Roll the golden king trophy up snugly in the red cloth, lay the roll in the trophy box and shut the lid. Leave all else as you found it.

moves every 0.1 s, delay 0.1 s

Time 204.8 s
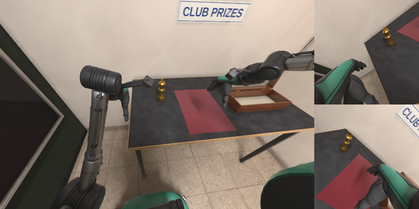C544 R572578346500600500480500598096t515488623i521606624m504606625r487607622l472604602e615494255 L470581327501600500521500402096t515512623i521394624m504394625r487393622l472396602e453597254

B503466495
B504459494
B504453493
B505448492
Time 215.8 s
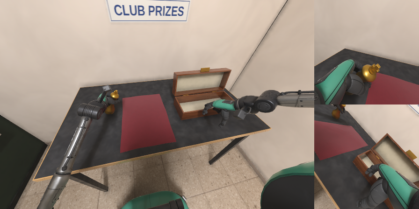C544 R573604333500600500448500585078t515500624i524593626m506593625r490540566l478539559e620504255 L446607361541575552571510430000t516460622i523443623m506447624r490459559l479460553e428601240

L531502494486505514500r500499498l500499499e498488525
L531502494487505514500e497485527
L531502494487505515500e497483530
L532504494486505515500t498493498r499499499l500499499e499480533
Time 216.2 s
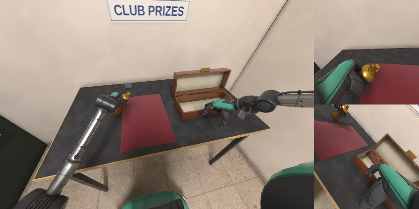C544 R573604333500600500448500585078t515500624i524593626m506593625r490540566l478539559e620504255 L459608358526591533564510423000t516460622i523443623m506447624r490458557l478459552e428596252

L532504494486505514500e501476535
L532503494487505514500e508476533
L531503494487505514500e519480529
L530503494487504514500
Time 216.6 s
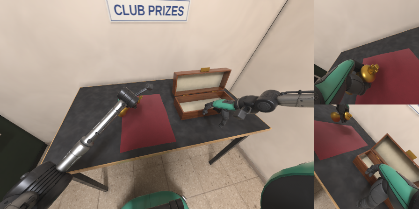C544 R573603333500600500448500585078t515500624i524593626m506593625r490540566l478539559e620504255 L471611355508599513557507418000t516460623i523443623m506447624r490457556l478459551e431586265

L529503495488504513500
L522502496491503510500
L514501497494502506500
L507500498497501503500
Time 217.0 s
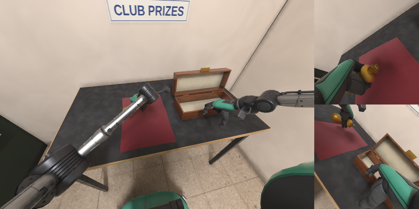C544 R573604333500600500448500585078t515500624i524593626m506593625r490540566l478539559e620504255 L481612353492600498552502415000t516460623i523443623m506447624r490457556l478459551e441582271

L502499499499501501500
L500499500t497493497
hold
L500500500
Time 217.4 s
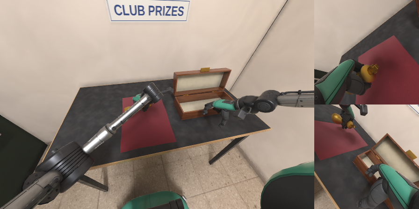C544 R573604333500600500448500585078t515500624i524593626m506593625r490540566l478539559e620504255 L482612353490599496551502414000t516460622i523443623m506448624r490457556l478459551e442582272

L502504500500499501500
L503508501499497502500
L506514502498495503500e510493506
L507518502498494503500e509490508
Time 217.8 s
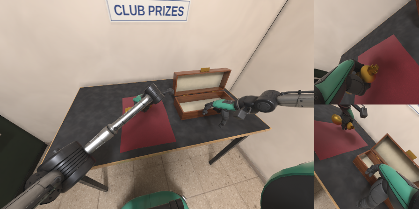C544 R573604333500600500448500585078t515500624i524593626m506593625r490540566l478539559e620504255 L483615353489599495553502415000t516460622i523443623m506448624r490457556l478459551e445581273

L506519502499495502500e507491507
L503516501499497502500e503493505
L501510501e500494504
L500506500e498496503
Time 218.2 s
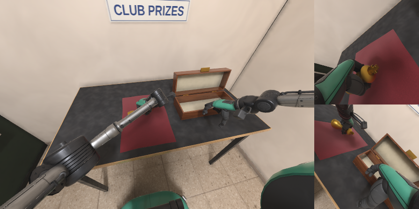C545 R573603333500600500448500585078t515500624i524593626m506593625r490540566l478539559e620504254 L485623353486599492558502419000t516461622i523443623m506448624r490457556l478459551e446577275

Le498498501
hold
hold
Lt498496499m500503498
Lt500501500m500501500
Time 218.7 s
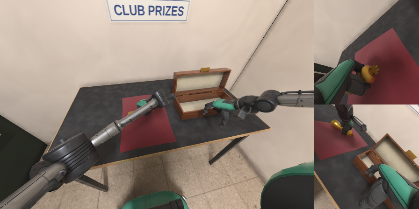C544 R573603333500600500448500585078t515500624i524593626m506593625r490540566l478539559e620504255 L485623354485599492558502419001t515461622i523443623m506448624r490457556l478459551e446577276

Li500499500m500499500
Lt500501500i500498500m500498500
Lt500501499i500497500
L500500500t500502500i500496501m500497500
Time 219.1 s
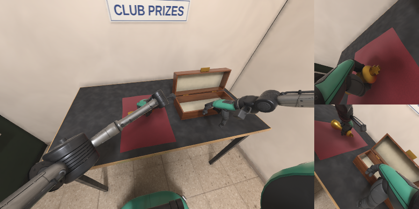C544 R573603333500600500448500585078t515500624i524593626m506593625r490540566l478539559e620504255 L485624353485599492558502419005t516464623i523441623m506446624r489457556l478459551e446577276

Lt500510500i501489501m500487500r500501502l500500502
Lt499519501i501483502m500482500r500502507l500501503
Lt499526501i500479502m499476499r500501505l501502506
Lt500528500i500479501m499474498
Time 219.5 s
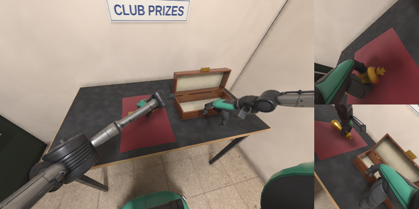C544 R573603333500600500448500585078t515500624i524593626m506593625r490540566l478539559e620504255 L485624354486599492558502419034t515478624i524427625m506430625r490459560l478459553e446577275

Lt500522500i500480500m500474499r500500502l500500503
Lt500510500m501486501l500500502
Lt500501501i500495500m501497502r500500502
Li500501500r500500502
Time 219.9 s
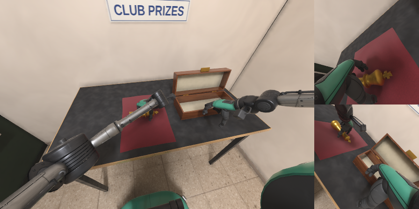C544 R573603333500600500448500585078t515500624i524593626m506593625r490540566l478539559e620504255 L485624354486599492558502419082t515502624i524405626m506404624r490459563l478460558e446577275

L501496500r500500502l501500501
L501491500e498494504
R496500499 L503482501l501500501e495487508
R488500498500502500500 L503473502r500501501e494480512
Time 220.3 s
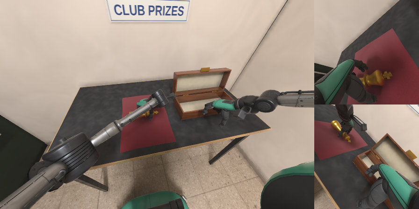C544 R572603333500600500448500585078t515500624i524593626m506593625r490540566l478539559e620504255 L485621354486599492558502419078t515500625i524407626m506407626r490459565l479461559e445574277

R476502496500504500500 L502469499500501499500e490481511
R462503496500506500500 L497470492500503499500e482489505
R455502496501508500500 L491478482500506498500e472501497
R455501497501508500500 L486488474501509497500e463509489
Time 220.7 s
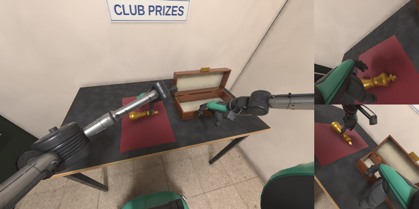C545 R560605331500600500453500588078t515500624i524593626m506593625r490540566l478539559e623516257 L485609352487599493556502417078t515500625i524407626m506407626r490460566l479461559e438570279

R458501497501507500500 L482496469501511497500
R459502496501507500500e498592507 L479500465501513496500
R458503495501508500500e484595510 L477503461500514496500
R453506495501507500500e469590515 L475507457500515496500
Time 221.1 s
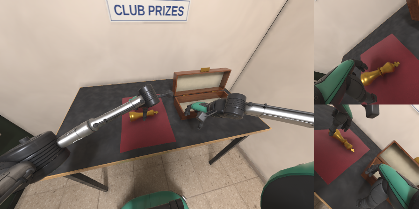C544 R543606329499600501464499593078t515500624i524594626m506593625r490540566l478539559e623552261 L478607339491600498541502409078t515500625i524407626m506407626r490460566l479461559e419575270

R451513494501506500500e459578517 L473512454501516495500
R453520492501504500500 L473517455501516495500
R461527492 L476522461501514496500e459505451
R472530494 L483525471500510497500
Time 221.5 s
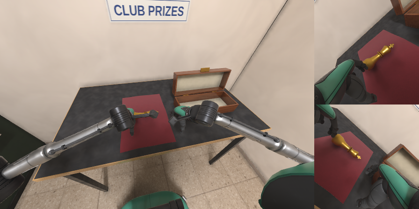C544 R524612327499600502471498596078t515500624i524594626m506593625r490540566l478539559e607578266 L468613321497600501520502402078t515500625i524407626m506407626r490460566l479461559e399577251

R485530497 L491528482500506498500
R495526499 L497526492
R499521499 L499521498
R500514499500500500500 L499515500
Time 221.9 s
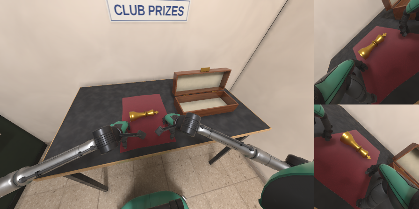C544 R518624326500600502471498596078t515500624i524594626m506593625r490540566l478539559e603584265 L464623314499600502512502401078t515500625i524407626m506407626r490460566l479461559e395578243

R500509499 L500510500
R500505500 L500505500
hold
hold
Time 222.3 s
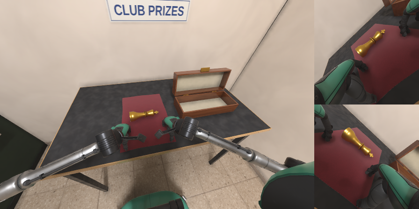C544 R518627326500600502471498596079t515500624i524594626m506593625r490540566l478539559e603584264 L464627314500600502513502401078t515500625i524407626m506407626r490460566l479461559e395579242

L500502500500500500500
Lt500500499
Rt500506500i500496500m500496500 Lt500497500i500504500m500504500
R500503500m500495500 L500504500t500496500m500505500
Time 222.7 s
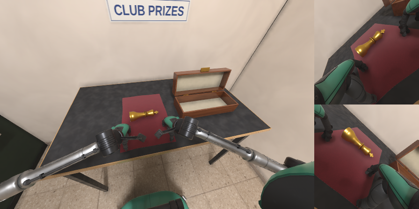C544 R518627326500600501471499596078t515500624i523593626m506593625r490540566l478539559e603584264 L464627314500600501512501401078t514500624i524407626m506407625r490460566l479461559e395579242

R500504500t500507500i500496500 Lt501494500i500504500
Rt501507501i500496500m500495500 L499504500t501494500i500504500m500505500
Rt501507501i500496500m500495500 Lt501494500i500504500m500505500
R501504501t501507501i500496500m500495500 Lt501493501i500504500m500505500
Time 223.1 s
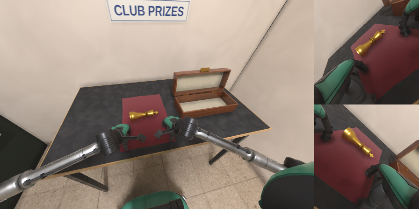C544 R518627326500600501471499596070t514502624i523587626m506587625r490540566l478539559e602584265 L464627314500600502512502401070t514498624i524413626m506412625r490460566l479461559e395579243

Rt501506500i500496500m500495500 Lt501493501i500504500m500505500
Ri500496500m500495500 Li500504500m500505500
Rt501506500i500495500m500495500 Lt501494500i500505500m500505500
Rt501507500i500495500m500495500 Li500505500m500505500
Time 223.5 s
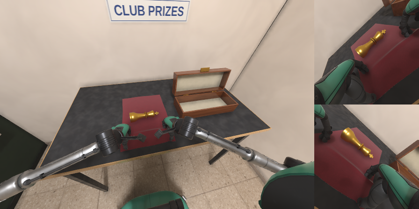C544 R518627326500600501471499596063t514504624i523582626m506582625r490540566l478539559e603584265 L464627314500600501512501401064t514497624i524418626m507417625r490460566l479461559e395579243

Ri500495500m500495500 Li500505500m500505500
Rt501507501i500495500m500495500 Lt501494500i500505500m500505500
Rt500507501i500495500m500495500 Lt501493501i500505500m500505500
Ri500495500m500495500 Li500506500m500505500
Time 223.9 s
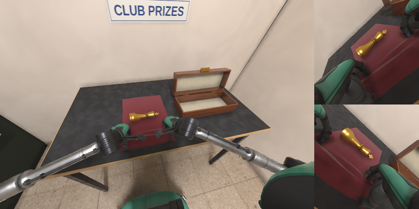C544 R518627326500600501471499596055t515507624i523576626m506576625r490540566l478539559e603584265 L464627314500600502512502401056t514494624i524423626m507422625r490460566l479461559e395579243

Ri500495500m500495500 Lt501493501i500506500m500505500
Ri500495500m500495500 Lt501494500i500506500m500505500
Ri500494500m500495500 Lt500495500i500506500m500505500
Ri500494500m500495500 Li500506500m500505500
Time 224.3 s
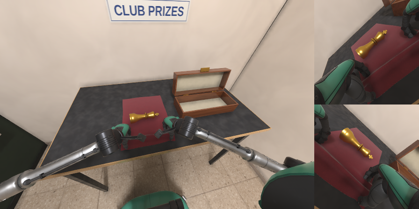C544 R518627326500600501471499596048t514508625i524570626m506570625r490540566l478539559e603584265 L464627314500600501512501401048t515492624i524430626m507428625r490460566l479461559e395579243

Rt501501500i500494500m500495500 Lt500494500i500507500m500505500
Ri500494500m500495500 Li500507500m500505500
Ri500494500m500495500 Lt501493500i499507500m500505500
Ri500494500m500495500 Lt501493500i499507499m500505500
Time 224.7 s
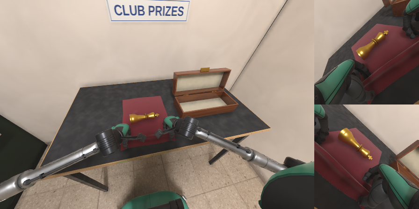C544 R518626326499600501471498596042t514507624i524564626m506564625r490540566l478539559e603584265 L464627315500600502512502401038t514489624i524437626m507435625r490460566l479461559e395579243

Ri500493500m500495500 Lt501493500i499508499m500505500
Ri500493500m500495500 Lt501493500i500507499m500505500
Ri500493499m500495500 Lt501492500i500505500m500505500
Ri500493499m500495500 Lt501492500i500505500m500506500
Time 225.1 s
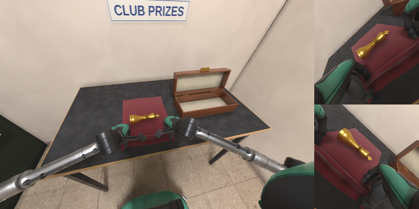C544 R518626326499600502471498596035t514507624i524556626m506558625r490540566l478539559e603584265 L464627314500600501512501401028t514486624i524445625m507441626r490460566l479461559e395579243

Ri500493499m500495500 Lt501491500i500505500m500506500
Rm500495500 Lt501491500i500505500m500506500
Ri500495499m500495500 Lt501491500i500505499m500506500
Rm500495500 Lt501490500i500504499m500506500
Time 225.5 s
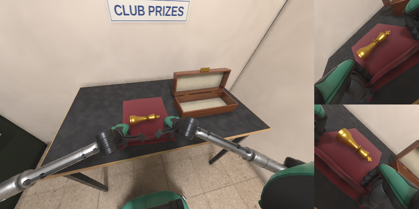C544 R518627326500600501471498596028t515507624i524549625m506552625r490540566l478539559e603584265 L464627314500600501512501401016t514481625i524451625m507448626r490460566l479461559e395579243

R500503501m500495500 L499504501t501490499m500506499
R500499501t501516499i498498499m500497498 L499500502t501490500
R500494502t502530496i497492497m499492495r500500497l501500498 L499494503t501490500
R500485504t503539491i495487494m498487492 L499486505t500493500
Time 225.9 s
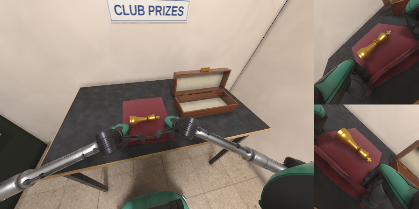C545 R518625326500600501471499596009t515521624i523545624m506546623r490540565l478539559e603584264 L464626314500600501513501401002t515470625i524453625m507453625r490460566l479461559e395579242

R500481504t502530491i495488494m498487493r500500497l501501497 L499481504t500492500
R499484503t502522492i496490495m499491496r500500497 L499484503t500492500
R499489503t502523492l501500498 L499489502t500492499
Rt502524491i495491495r500500497l500500498 L500495501t500491499
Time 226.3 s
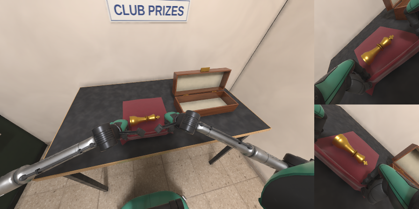C544 R517619327500600502471498596000t516531622i522543623m505539621r490540562l479540556e602583267 L464619316500600502512502401000t515465626i524452625m507452626r490460566l479461559e395578244

Ri496490495l500500498 Lt500491498i499503499m499503499
Rt502524491r500501497l500500498 Lt501480493i497509497m498509496r500500498l500500498
Rr500501497l500501498 Lt503469486i495514493m497515491r500500497
Rl500501498 Lt504465483i494516493m497517490l501500497
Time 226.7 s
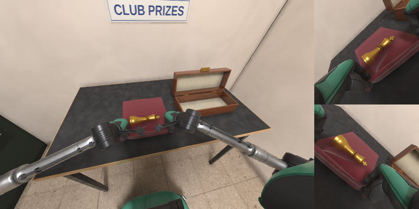C544 R517619327500600502471498596000t517533623i522544623m505539621r490541558l479540553e602583267 L464619316500600502512502401000t515463625i524452625m506452626r490460564l479461558e395577244

Rt501524490r500501498l500501498 Lr500500497
Li496517492r500500497l501500498
Rr500501499l500501499 Lm497516490l500500498
Rr499501499 Lr500500497l500500498
Lt504465483l500500498
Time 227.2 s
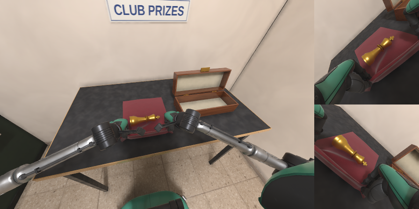C544 R517619327500600502471498596000t517533623i522544623m505539621r490542556l478542551e602583267 L464619316500600502513502401000t515462625i524453625m507452626r490460560l479460554e395577244

Rr500501499 Li494514493r500499497l500499498
R500498502 L499497502l500499498
R499495506 L499493505r500499498l500499498e499494505
R496492513499500500500 L497488512499500500500r500499498
R494489522 L495483519l500499499
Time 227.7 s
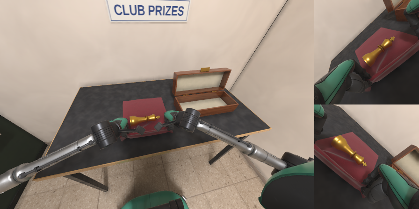C544 R517618329500600502471498596000t517533623i522544623m505539621r490543556l478542551e600584269 L463618318500600502513502401000t515462625i524453625m507452626r490459557l478459552e395576246

R492489530499500499500 L494482527498501500500r500499499
R490490537 L493486532r500498499
R489493540 L492491536
R489496542e478497524 L491495537
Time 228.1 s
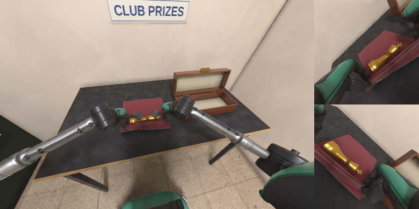C544 R513614343500600500471500596000t517533623i522544623m505539621r490543556l478542551e591585278 L461611329500600499512499401000t515462625i524453625m507452626r490458556l478458551e397574253

R489499542 L492497537
R489503542 L492500537
R489508539 L492503534
R491513535 L492506531e509496513
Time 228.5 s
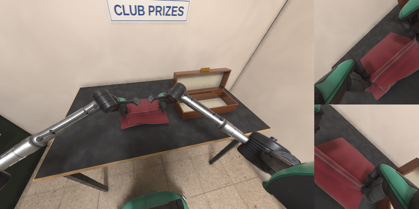C544 R508614360501600500471501596000t517533623i522544623m505539621r490543556l478542551e581583287 L457610345500600499512499401000t515462625i524453625m507452626r490457556l478458551e402572259

R493518527 L495509524
R496520519 L497510517
R498518511 L498510510
R499513505 L499507505
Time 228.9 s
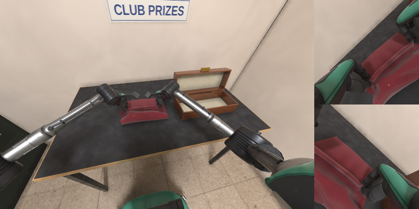C545 R506621370501600500471501596000t517533623i522544623m505539621r490543556l478542551e575583289 L455614354500600499512499401000t515462625i524453625m507452626r490457556l478458551e405572262

R500508501 L500504501
hold
hold
L500500500
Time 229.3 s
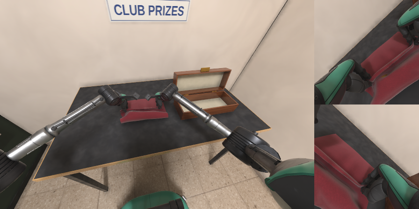C544 R505624371500600500471500596000t517533623i522544623m505539621r490543556l478542551e574584289 L454616355500600500512500401000t515462625i524453625m507452626r490457556l478458551e405572263

hold
hold
hold
R500500500t501521492i497492496m500497497r500500501 L499500502t503470486i495512495m498513492r500500501
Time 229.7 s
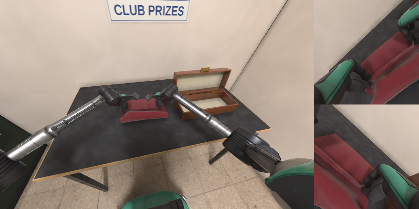C544 R505624371500600500471500596000t517533623i522544623m505539621r490543556l478542551e574584289 L454616355500600500512500401000t515462625i524453625m507452626r490457556l478458551e405572263

Rt500509497i501506501m501511502r500499504l500499501 L499500505t501487494i499498499m499498497r500501504l501501503
Rt498494501i502521502m501524504r500498508l500499504 L498501510t500509499i501483501m500482501r500503508l501502507
R500498501t498488502i502525501m501527504r500498505l501498505 L498500514t500517500i498477501m500479501r500501506l500502505
R501493503t498485503i501522501m501519502 L497496514t500521501i498477500m500482500r500501503
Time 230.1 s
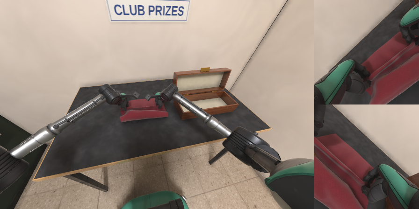C544 R505624371500600500471500596016t516530623i524561625m506560625r490541562l478540554e574584289 L454616359500600500512500401013t515467624i525440625m506438626r490459563l479460557e407572265

R501487504t499492501i500511500m500513500r500500502 L498490511t500512500i498488500m500490499r500500502l500500502
R501480502m500506500l500500502 L500482505501500500500t500503500i500496500
R502474499r500500502 L506476498503500500500r500500502
R506468492r500500502l500500502 L515477487507500501500r500500502l500500501
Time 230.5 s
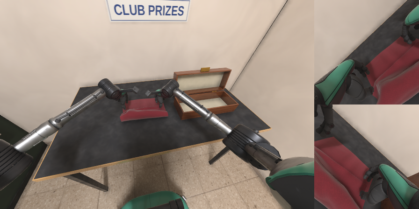C545 R506616372500600500471500596035t515522624i524572625m506571625r490541564l478540557e575582290 L454609361500600502512502401036t515479625i524428625m506428625r490459564l478461558e408570266

R510464484l500500502 L525483477510501501500e493503491
R515466474r500500502 L535491469514501501500e495509489
R520470469500499501500 L542496467517501501500l501500501
R527478465501499501500l501499501e538495482 L547503469517501502500
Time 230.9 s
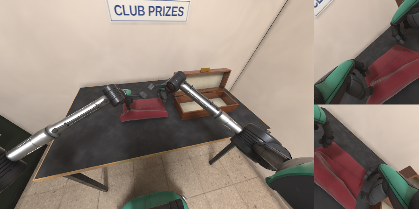C544 R512603363500600501470499595035t515522624i524572625m506571625r490541566l478540559e584580288 L467605351498598521511521403035t515478625i524428625m506428625r490460566l478461559e406574262

R533483464502498501500 L550505474518502501500
R536487463502498501500 L550507478518502501500
R536489463502498501500 L546508482517501501500
R535489465502498500500 L535506487513501501500e521513501
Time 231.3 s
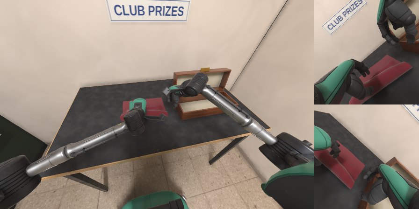C544 R526596348498600506468494595035t515522624i524572625m506571625r490541566l479539560e602576276 L487607343496589545508545411035t515478625i524428625m506428625r490459566l479461560e415583261

R532491468502498500500 L523504492508501500500e514507502
R523493475 L511502496504500500500
R514496483500499501500
R507498492
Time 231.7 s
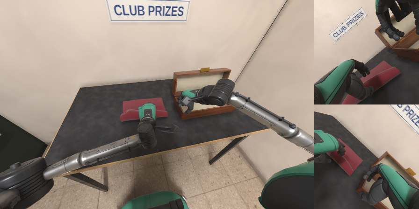C544 R536593338497600509467491594035t515522624i524572625m506571625r490541566l479539560e616565265 L494608341496586551507552415035t515478625i524428625m506428625r490459566l479461560e418585261

hold
hold
hold
R500499500 Lt504498500i500496500
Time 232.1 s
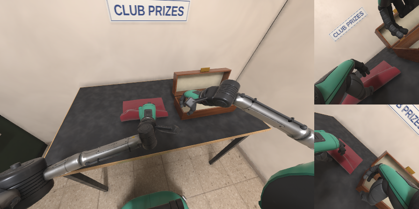C544 R537593337497600508466491594035t515522624i524572625m506571625r490541566l479539560e617564264 L494608341496586551507551414035t515478625i524428625m506428625r490459566l479461560e418585261

Lt528486498i501477499m500488502r500501505l500501501
Lt548465486i502454491m500468503r498491534l499500514
Lt547446469i502444481m499435489r494449554l492480539
Lt521438456i501457478m498435477r492406532l482437537
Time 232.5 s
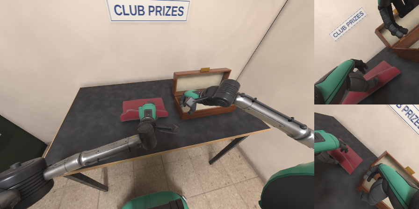C544 R537593337497600508466491594035t515522624i524572625m506571625r490541566l479539560e617564264 L494608341496586551507551414044t562448613i526384618m506393628r488451602l479460577e418585261

Lt495449461i500477483m498456476r494406497l480422513
Lt487471477i500490491m499482485r498443477l486440489
Lt490487490i501493492m500493493l497472483
Lt494496498r500494494l501490491
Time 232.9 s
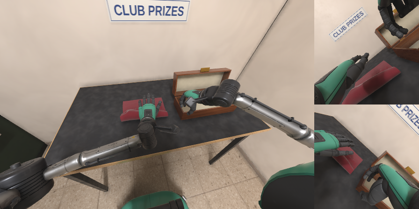C544 R537593337497600508466491594035t515522624i524572625m506571625r490541566l479539560e617564264 L494608341496586551507551415029t559398574i526359600m505348604r483357600l459382590e418585261

Lt503504502
Lt503503499
Lt516507498
Lt528515494
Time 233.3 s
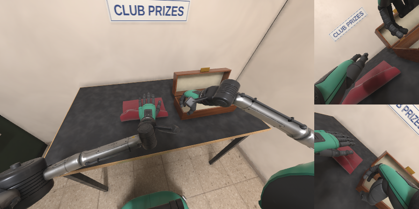C544 R537593337497600508466491594035t515522624i524572625m506571625r490541566l479539560e617564264 L494608341496586551507551414033t563400574i527357597m505347602r483355597l460377586e418585261

Lt527516495
Lt522517495
Lt515514495
Lt515515495
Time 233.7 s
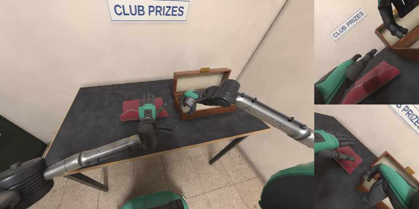C544 R537593337497600508466491594035t515522624i524572625m506571625r490541566l479539560e617564264 L494608341496586551507551414053t593420568i527357597m505347602r483355597l460377586e418585261

Lt515518493
Lt514520492
Lt512519492
Lt510520492
